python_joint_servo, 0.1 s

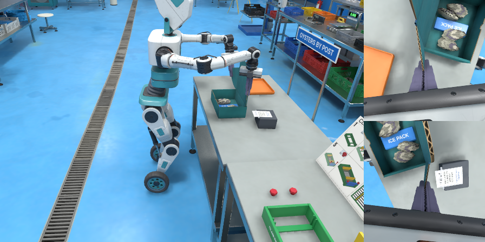R joints 99 41 -89 64 -85 96 -49, 580 -318 209, 2 5 -100, 95 -30 1, 2. L joints 83 28 -73 92 -98 86 5, 530 51 177, 18 -26 -95, -84 -54 -1, 2. Torso joints 359. Base. Camera 206 -1927 972, -2 85 -52, 100 3 2
right.servo_j([1.722, 0.713, -1.556, 1.113, -1.481, 1.683, -0.853])
right.gripper.move(0.002)
left.servo_j([1.444, 0.482, -1.274, 1.603, -1.715, 1.494, 0.087])
left.gripper.move(0.002)
torso.move(0.359)
base.move(0.000, 0.000, 0.000)

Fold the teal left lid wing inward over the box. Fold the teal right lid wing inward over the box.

right.servo_j([1.725, 0.750, -1.555, 1.209, -1.478, 1.681, -0.545])
right.gripper.move(0.000)
left.servo_j([1.453, 0.454, -1.295, 1.681, -1.786, 1.519, 0.430])
left.gripper.move(0.000)
